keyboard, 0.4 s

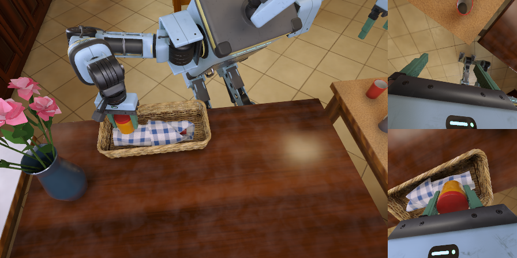R -230 627 449, -1 100 -5, -100 0 7, 55. L 622 508 756, 0 100 0, -90 0 -44, 110. Base. Camera 760, -1 83 56, 100 2 0

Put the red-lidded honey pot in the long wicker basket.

R> a17 f1 w68 q4 x10
